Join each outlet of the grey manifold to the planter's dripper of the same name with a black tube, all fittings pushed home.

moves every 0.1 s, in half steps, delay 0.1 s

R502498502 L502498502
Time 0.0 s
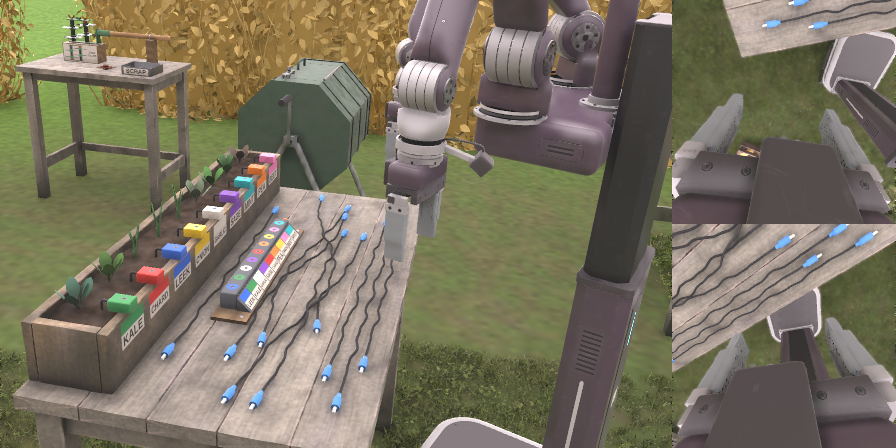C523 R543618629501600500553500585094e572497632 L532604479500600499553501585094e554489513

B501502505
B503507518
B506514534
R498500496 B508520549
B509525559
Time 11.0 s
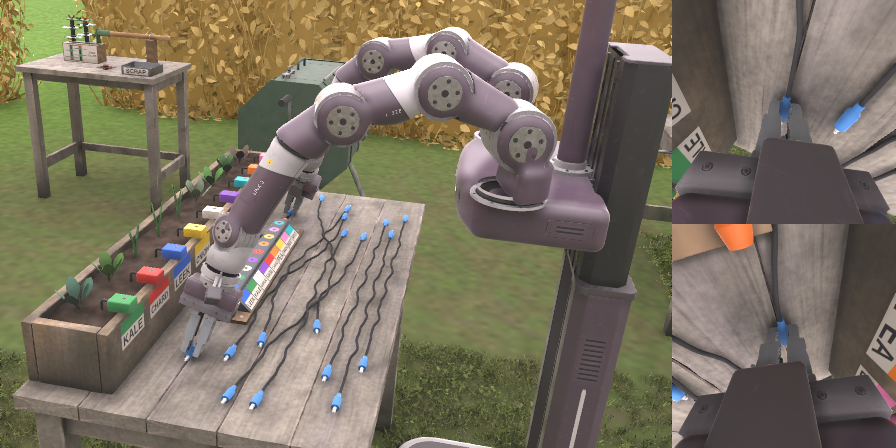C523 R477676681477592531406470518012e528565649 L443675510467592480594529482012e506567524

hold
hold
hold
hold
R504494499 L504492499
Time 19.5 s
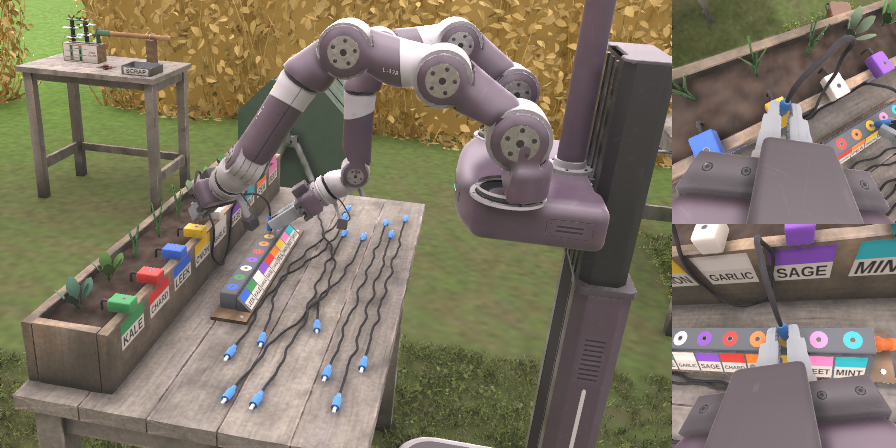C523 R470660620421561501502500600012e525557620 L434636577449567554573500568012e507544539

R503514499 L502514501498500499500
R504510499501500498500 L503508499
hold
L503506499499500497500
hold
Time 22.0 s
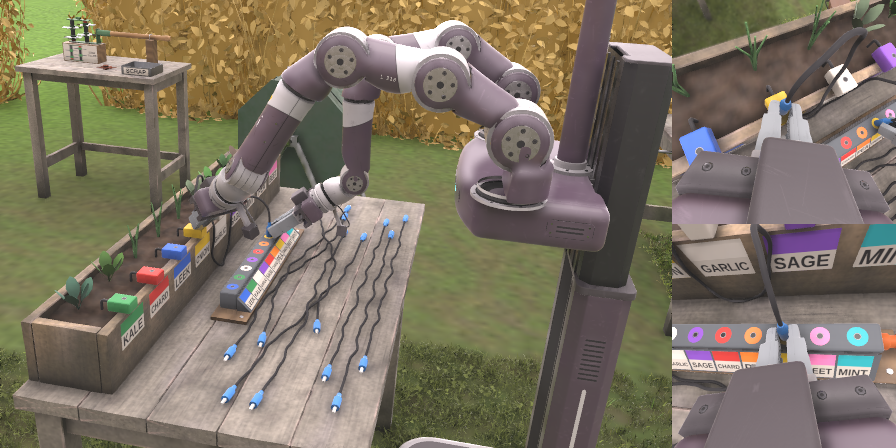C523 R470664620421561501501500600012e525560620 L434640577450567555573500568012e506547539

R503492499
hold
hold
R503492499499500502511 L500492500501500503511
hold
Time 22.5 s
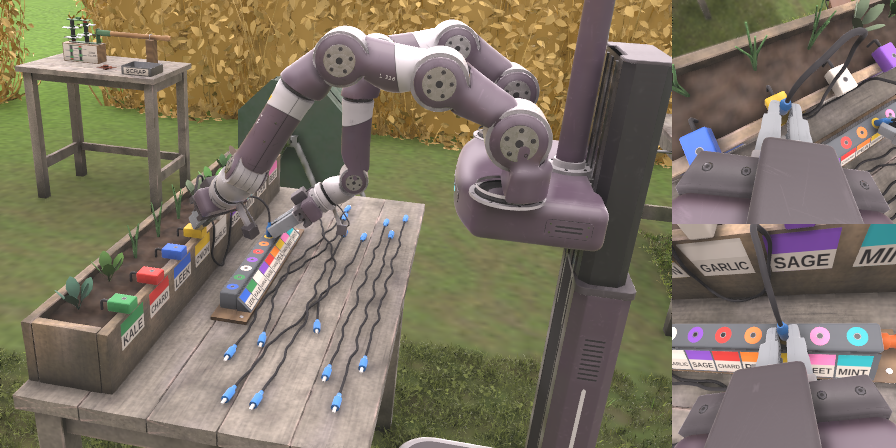C523 R470664620422562501501500600012e525559619 L434640577450567555573500568015e506546539

hold
hold
R506498502 L505496498
R515492501 L509490493
R529480502501498498500 L518480485497500501500
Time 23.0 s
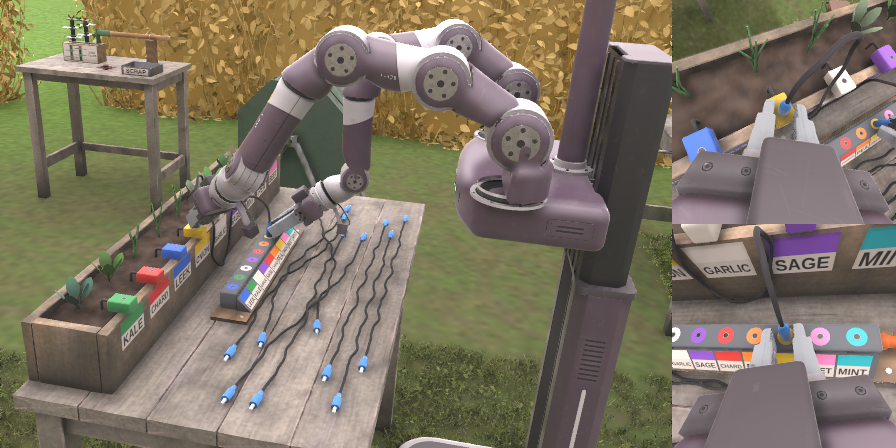C523 R470663620421562501501500600023e525558620 L434638576449566555573500568023e506545538

R546468503504496495500 L527468476496500501500
R553462512506492487500 L531462471489500502500
R552462527511486481500 L532464469480502504500
R548466544515484476500 L533468467473502503500
R543474564517482474500 L533472467469502504500
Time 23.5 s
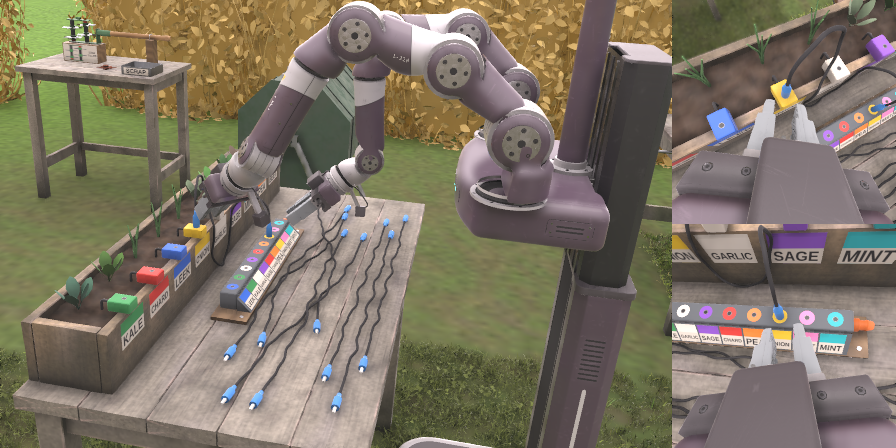C523 R481654622427568499494495600023e529546623 L440631569448570549573507568023e511535536

R539480577520480473500 L535478466466504501500
R534484586522480474500 L536482464466506501500
R529490586523480476500 L535486461466504499500
R524494584523478476500 L536492457467504497500
R520498583523478476500 L536498457465506496500
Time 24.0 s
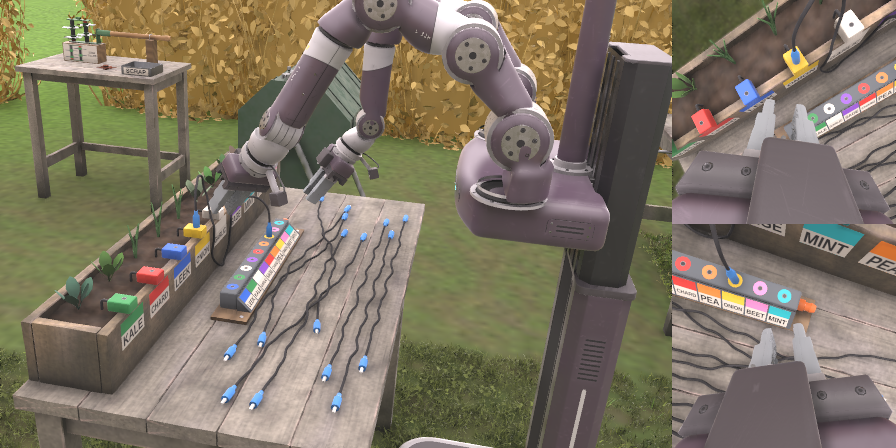C523 R491649643445583502473480594023e537533639 L449625559448581528575528560023e521523537

R517500580522478478500 L533504459466506495500
R514502577522476478500 L533510459467506493500
R512504574522476478500 L533516459467506491500
R510504573522476478500 L531520460467506491500
R509504571522476478500 L528524461470506490500e497512509
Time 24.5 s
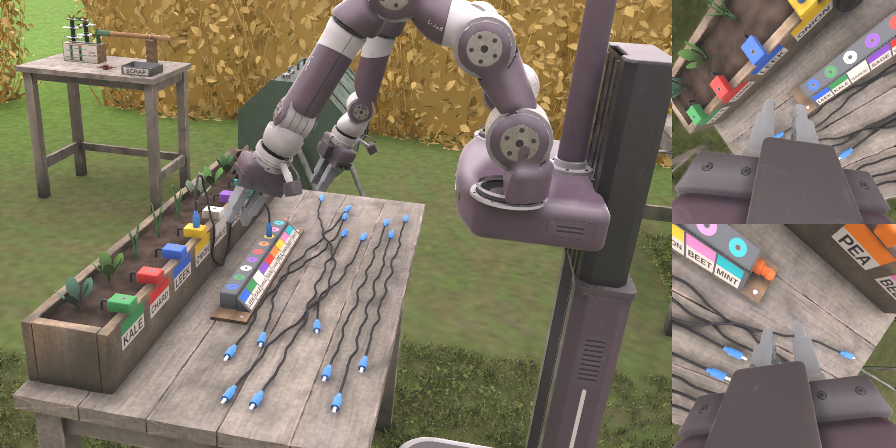C523 R495650666463593510445470578023e540532650 L459627547454589502581541543023e525520539

R510506569521476477500 L528526463470506488500e494518511
R509508567521476476500 L527528465471508486500
R505508565521476476500 L524530468472508484500
R504508563521476477500 L523534470472508484500
R505510559522478478500 L521536471472508484500
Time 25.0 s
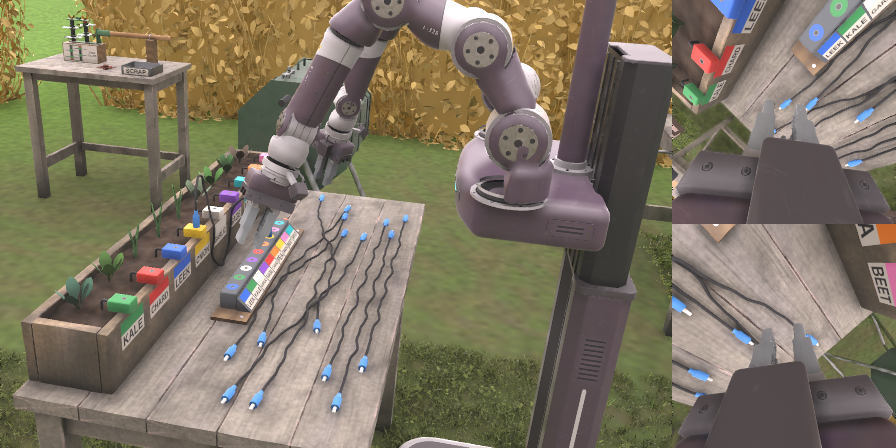C523 R497653682479596519424471559023e539536655 L465634538465592482588539527023e523524541

R506512555525478477500 L519536470472508482500
R505512553525478477500 L518536472474508483500
R504512550525480477500 L517538474474508483500
R503516546527480478500 L517540476475508481500
R504518544528480480500 L516544478475508481500
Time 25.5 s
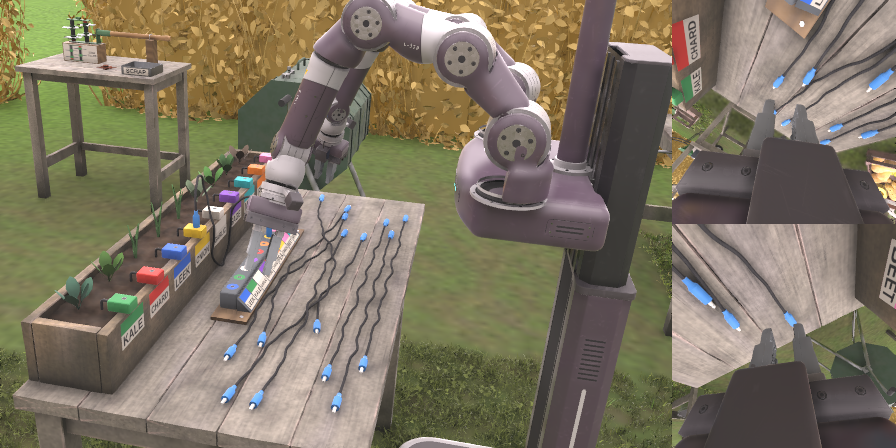C523 R498657699495592538408481534023e535547657 L470646530479589458596527510023e514536546

R503520541528480480500 L514546479475510481500
R502524537528480480500 L513546481475510481500
R502528532527480482500 L510550482477508481500
R502530524526480481500 L509552486479506480500
R503526516520482484500 L508546490482506483500
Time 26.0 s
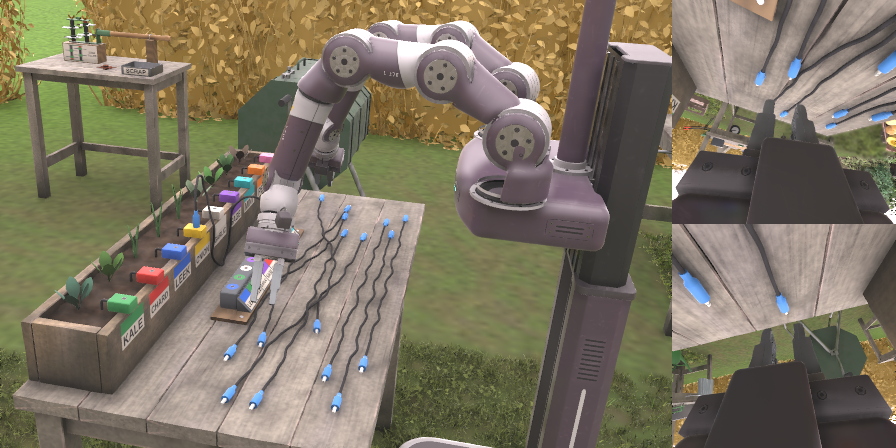C523 R499664709501580559401493512023e531561656 L473660525492579440600508498023e508555552

R501520509514488490500 L505534493487506489500
R501512503508494494500 L503518497493504495500
R502502501505496498500 L503506499
hold
hold
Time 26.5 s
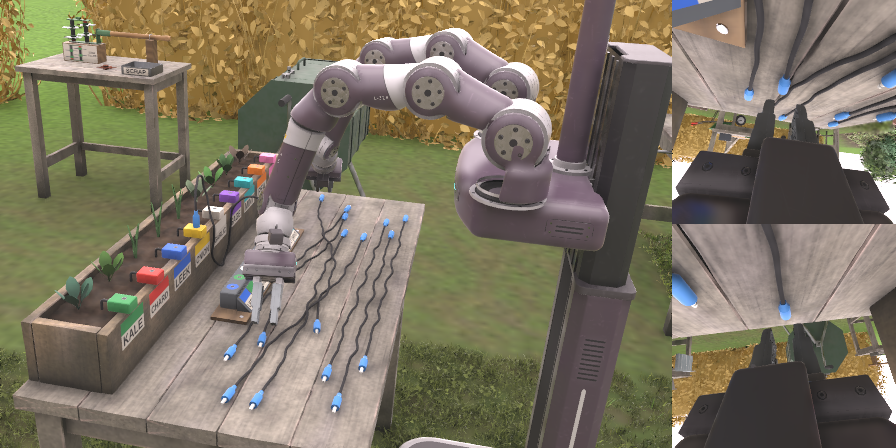C523 R499668711502574567400500503023e530566655 L474667525496575433600500494023e507563553

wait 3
L501498498
hold
hold
R499506497500502500500
R496516499500504500500
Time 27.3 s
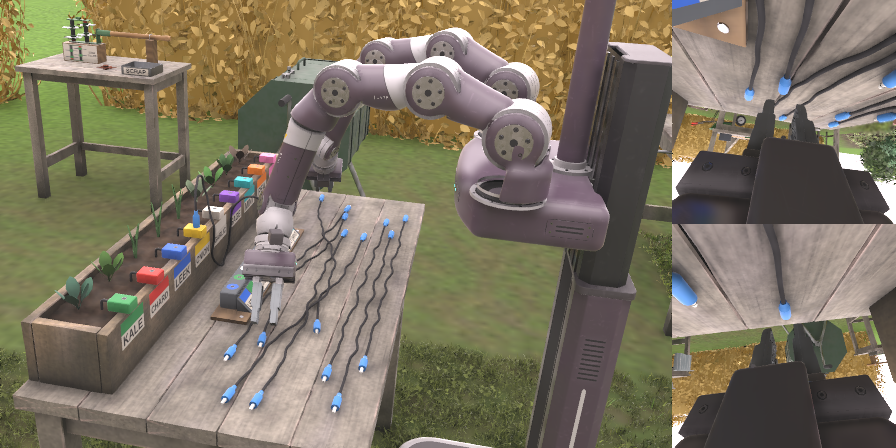C523 R499668711502574567400500503023e530566655 L474667524496575434600500494023e506562553

R494524498500504500500
R496526499500504500500
R500520500
R501512498 L501498498
R503506499
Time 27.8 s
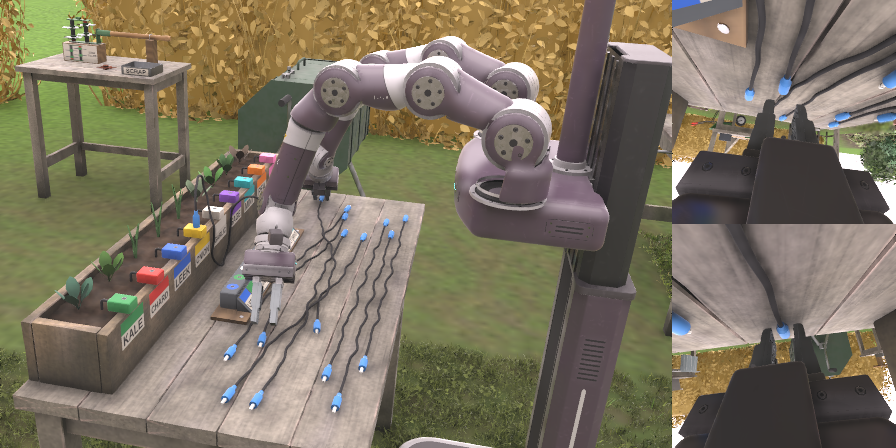C523 R497675711505574567400501506023e529574655 L473667524496575434600500494023e506562553

hold
hold
R501496498500500500483
hold
hold
R503498499
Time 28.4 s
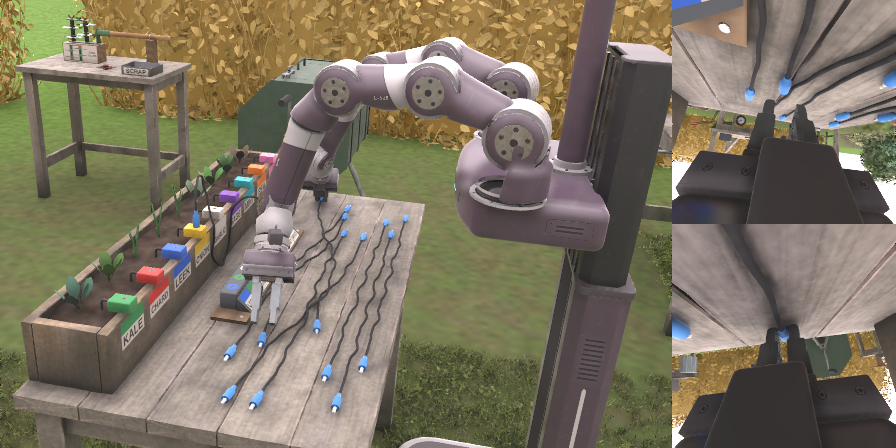C523 R497676711504574567400501506012e529574655 L473667524496575434600500494023e506562553

hold
hold
R503488499
R501476498
R501464496
R504452495
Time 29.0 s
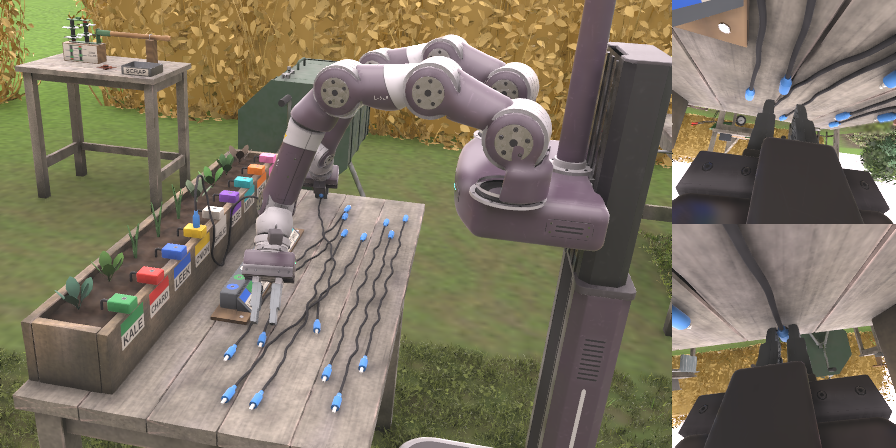C523 R497672711504575567400500506012e529572655 L473667524496575434600500494023e506562553

R505436493
R506424489
R513416488500502500500
R524414485500504500500
R540420482500506500500
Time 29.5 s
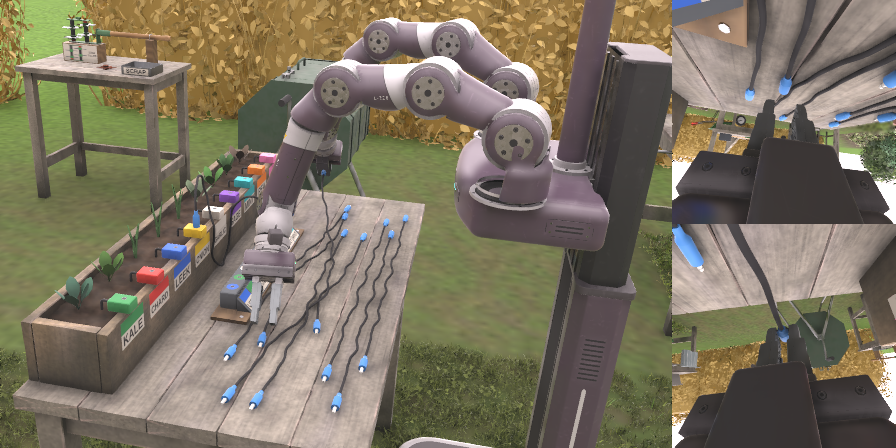C523 R499653709504574567400500506012e531554653 L473667524496575434600500494023e506563553

R555428483500508500500
R569440484501512498500
R577454484501514498500
R586472485499514497500
R591492489499514497500
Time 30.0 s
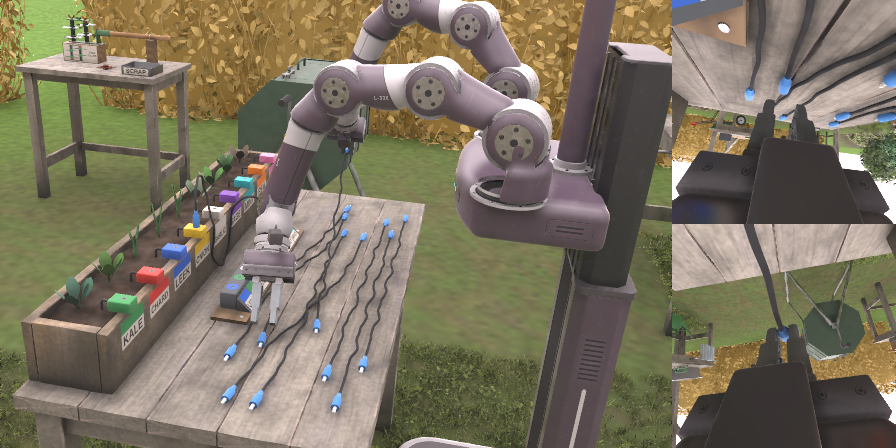C523 R518637704510574566401499516012e542533650 L473667524496575434600500494023e506563553

R582520497501512498500
R566546506500510500500
R540568514500506500500
R519580517
R509584516
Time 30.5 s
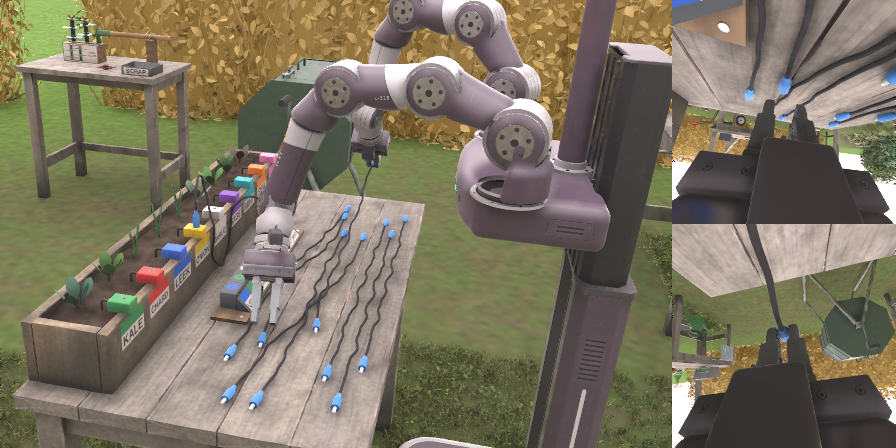C523 R532648706516574565403500523012e544538654 L473667524496575434600500494023e506563553

R506582513
R506572508
R503558503
R502548501
R500540500
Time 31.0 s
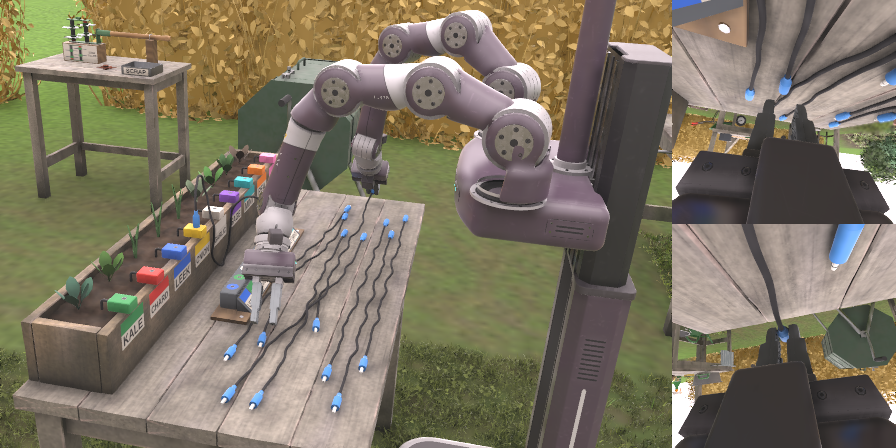C523 R534669709516574565403500523012e541558660 L473667524496575434600500494023e506562553

R501530498500500500500
R501522498
R501510498
hold
hold
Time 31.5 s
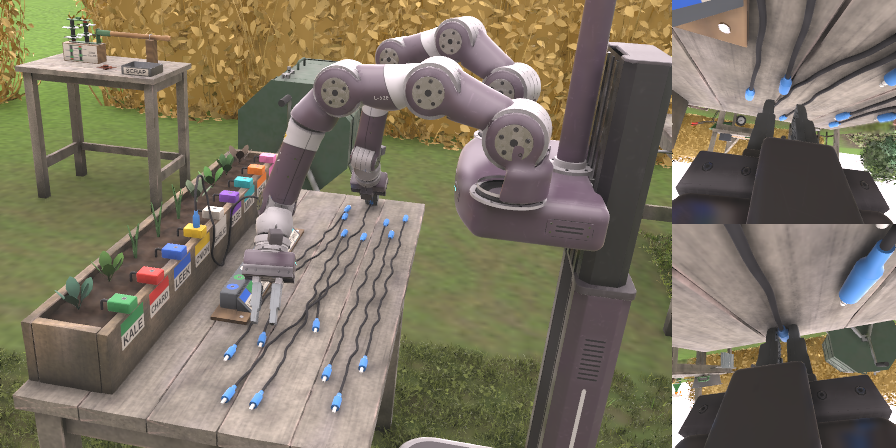C523 R533675709516574565403500523012e540565661 L473667524496575434600500494023e506563553

R503498499500500500511
hold
hold
hold
R501496498
R501488498
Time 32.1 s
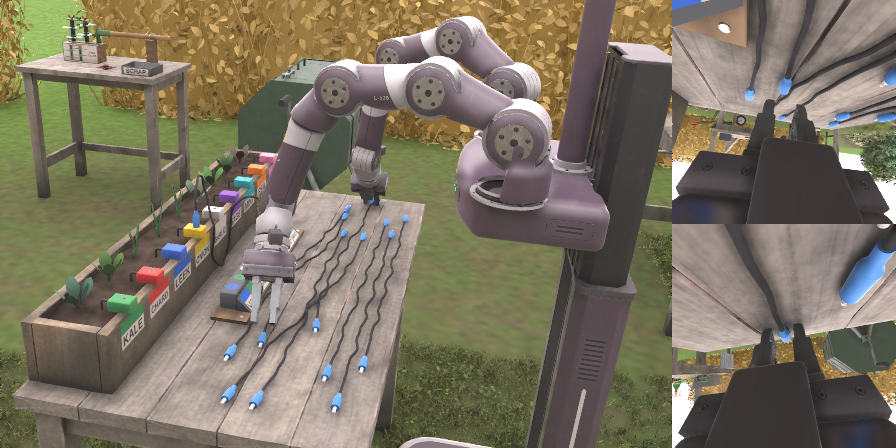C523 R534675709516574565403500523023e540565661 L473667524496575434600500494023e506563553

R498476495
R488466485500502500500
R476462473500504500500
R463468462500506500500
R454480455
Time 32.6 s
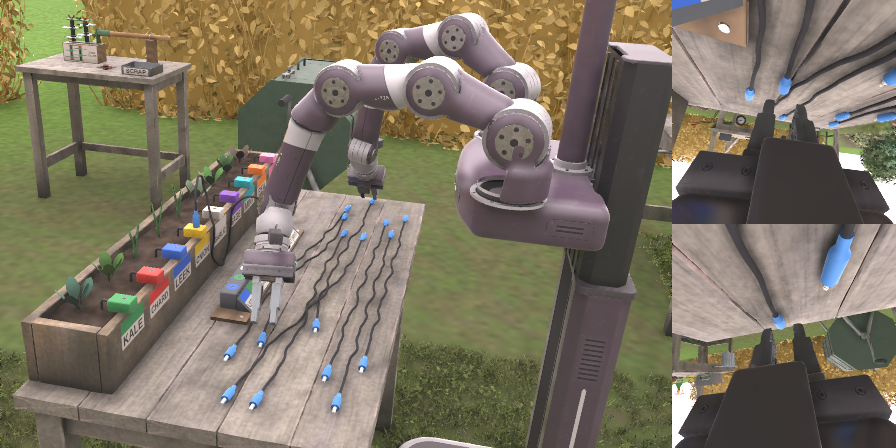C523 R530669706517574565403500525023e538559658 L473667524496575434600500494023e506563553

R451492451500504500500
R451498453500506500500
R462504463
R475508474499502502500
R488506485499502502500
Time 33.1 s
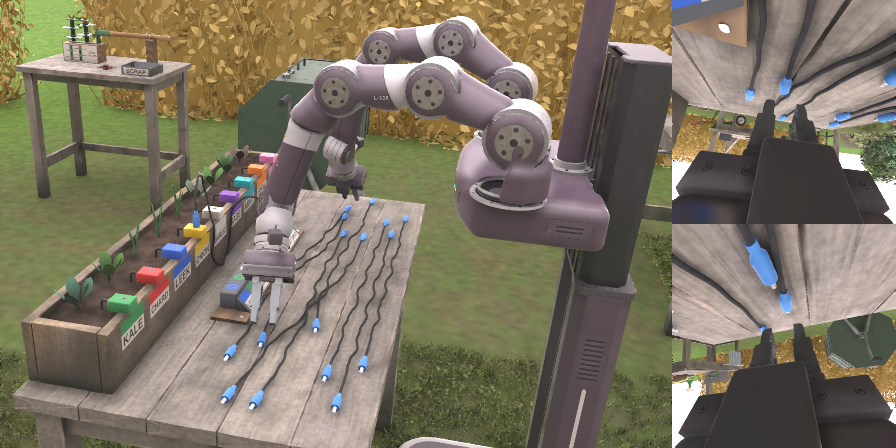C523 R517667693520574564404500529023e530560646 L473667524496575434600500494023e506563553

hold
hold
hold
R500506500 L498508499498498499500
R500516500500502500500 L496516499
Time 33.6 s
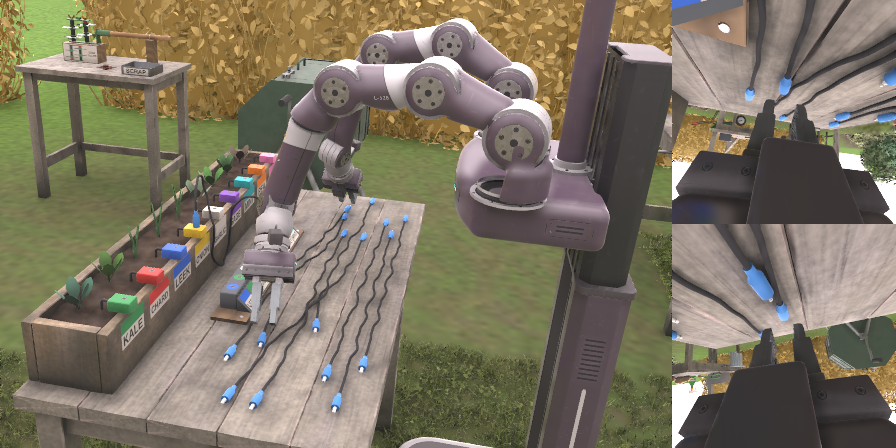C523 R516668692520574564405500530023e529561646 L473667524496575433600500494023e506563553

R499524502 L496522501
R500526500 L496524501
R501520498 L498520499
R503512499 L501512498
R503506499 L496510501502498501500
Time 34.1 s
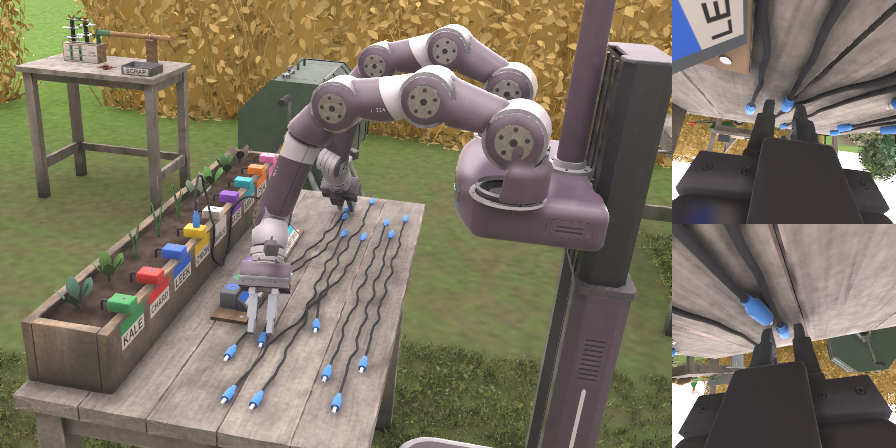C523 R515675693521574563405500531023e528567646 L472673524497574433600499495023e506569553

L489510502
L491506501
hold
hold
R501498498500500500483 L501500498499502502483
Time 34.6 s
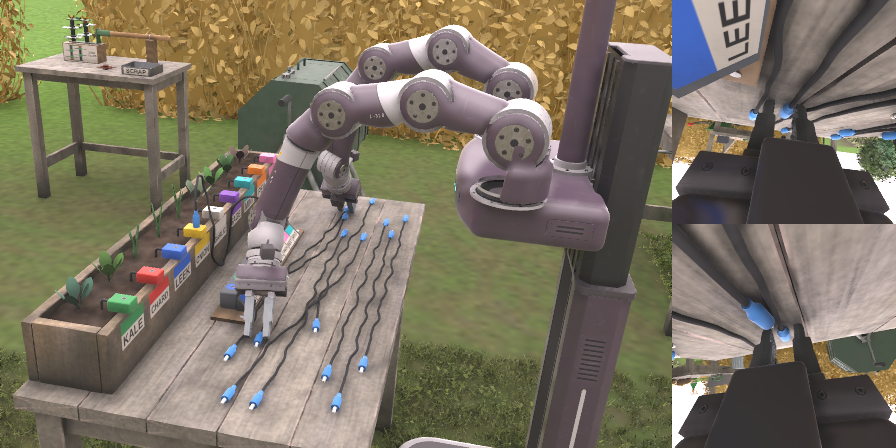C523 R516675693520575563405500531023e528568647 L470675525498574433600500496023e505572553

hold
L503500499500500500500
hold
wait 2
R501490498 L501492498502500501500
R499482496499502502500 L501484498503500503500
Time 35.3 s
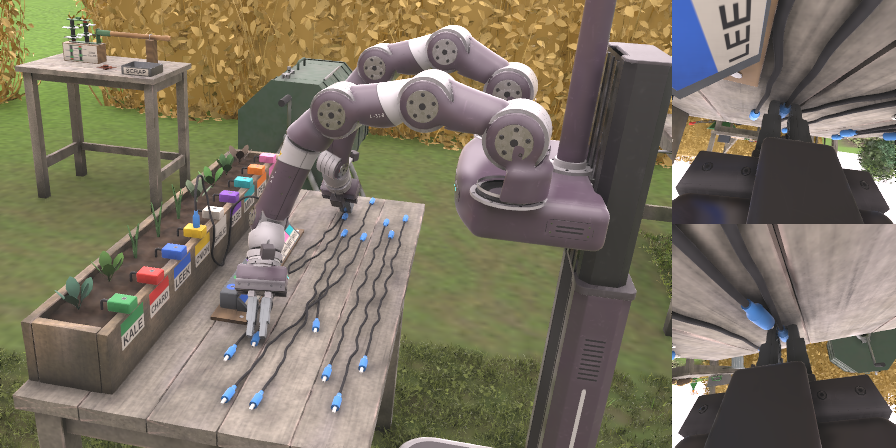C523 R516675692520575563405500531012e528568646 L470675525497574433600500496012e505572553

R496472486494506506500 L497470497506498508500
R493462477488512511500 L491458497510496514500
R488456468484516516500 L484450497516492520500
R482456460478520520500 L480448497521490524500
R481456457476522521500 L480448497522490527500
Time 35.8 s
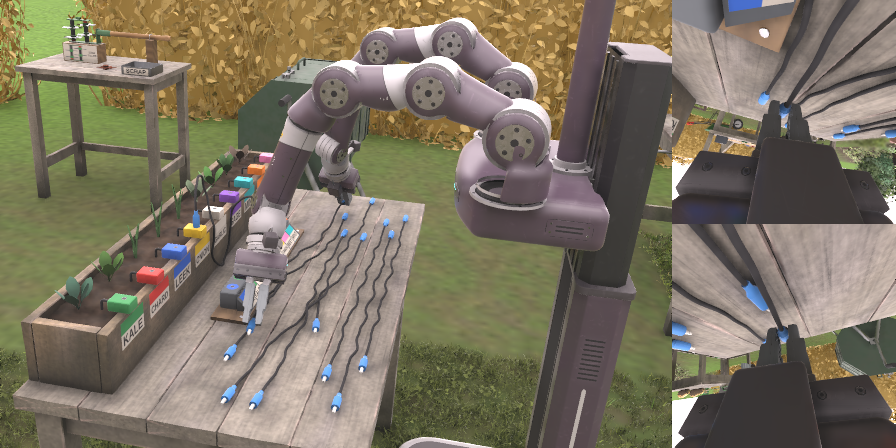C523 R513666687518582554409494540011e530554645 L467665525489580441599514500012e507556549

R479458457476520521500 L480450497523490525500
R480458455478520522500 L480452497524490523500
R478458454477520524500 L480454497524488523500
R478458452478520526500 L480454497526488524500
R479458450478520526500 L479454499526488524500
